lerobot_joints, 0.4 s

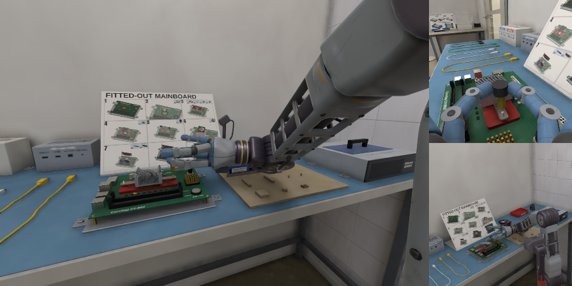R joints 18 0 127 92 89 -36, 717 124 105, 34 94 2, 94 -34 -2, 126, tips 18 -91 136, 18 90 136, -18 15 146, -18 -17 146. Torso joints 39. Base. Head -19 12. Camera 305 160 214, 92 -32 -22, -32 -95 0
{"j1.pos": 18.0, "j2.pos": -0.3, "j3.pos": 126.9, "j4.pos": 91.8, "j5.pos": 89.2, "j6.pos": -35.5, "grip.pos": 100, "thumb_x.pos": 18.3, "thumb_y.pos": -90.6, "thumb_z.pos": 135.9, "index_x.pos": 18.4, "index_y.pos": 90.3, "index_z.pos": 135.6, "middle_x.pos": -18.4, "middle_y.pos": 15.3, "middle_z.pos": 145.7, "ring_x.pos": -18.4, "ring_y.pos": -16.5, "ring_z.pos": 146.0, "t1.pos": 38.9, "forward.pos": 0.0, "left.pos": 0.0, "turn_left.pos": 0.0, "pan.pos": -18.9, "tilt.pos": 12.4}

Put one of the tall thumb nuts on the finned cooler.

{"j1.pos": 17.9, "j2.pos": 0.6, "j3.pos": 127.8, "j4.pos": 91.9, "j5.pos": 89.3, "j6.pos": -37.3, "grip.pos": 100, "thumb_x.pos": 18.3, "thumb_y.pos": -90.7, "thumb_z.pos": 135.8, "index_x.pos": 18.4, "index_y.pos": 90.3, "index_z.pos": 135.6, "middle_x.pos": -18.4, "middle_y.pos": -2.8, "middle_z.pos": 138.1, "ring_x.pos": -18.4, "ring_y.pos": 2.0, "ring_z.pos": 138.3, "t1.pos": 38.9, "forward.pos": 0.0, "left.pos": 0.1, "turn_left.pos": 0.0, "pan.pos": -18.9, "tilt.pos": 12.5}
